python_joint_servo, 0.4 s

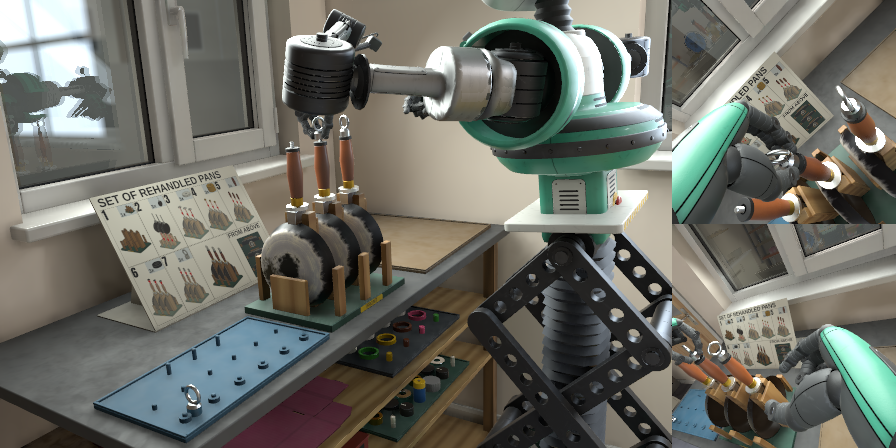R joints 77 105 -71 137 131 -25 32, 389 -182 383, 1 88 -47, 100 -2 0, 21, tips 14 22 125, 15 72 126, 6 43 74, -10 40 66, -22 39 59. L joints 103 53 -79 120 73 -81 57, 468 108 364, -1 -2 -100, -98 20 0, 13, tips 15 -32 124, 24 -59 125, 6 -61 125, -10 -43 56, -22 -42 51. Torso joints 289. Base. Camera -275 1145 490, 55 -80 -25, -83 -56 -6
right.servo_j([1.336, 1.834, -1.240, 2.389, 2.290, -0.440, 0.550])
right.gripper.move(0.021)
right.move_thumb(0.014, 0.022, 0.125)
right.move_index(0.015, 0.072, 0.126)
right.move_middle(0.006, 0.043, 0.074)
right.move_ring(-0.010, 0.040, 0.066)
right.move_little(-0.022, 0.039, 0.059)
left.servo_j([1.794, 0.919, -1.384, 2.099, 1.268, -1.419, 1.003])
left.gripper.move(0.013)
left.move_thumb(0.015, -0.032, 0.124)
left.move_index(0.024, -0.059, 0.125)
left.move_middle(0.006, -0.061, 0.125)
left.move_ring(-0.010, -0.043, 0.056)
left.move_little(-0.022, -0.042, 0.051)
torso.move(0.289)
base.move(0.000, 0.000, 0.000)

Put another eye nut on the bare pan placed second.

right.servo_j([1.334, 1.832, -1.237, 2.390, 2.284, -0.439, 0.557])
right.move_little(-0.021, 0.040, 0.059)
left.servo_j([1.757, 0.960, -1.356, 2.081, 1.345, -1.318, 0.771])
left.gripper.move(0.000)
left.move_thumb(0.017, -0.054, 0.116)
left.move_index(0.022, -0.050, 0.121)
left.move_middle(0.005, -0.049, 0.120)
left.move_ring(-0.010, -0.043, 0.055)
left.move_little(-0.021, -0.042, 0.051)
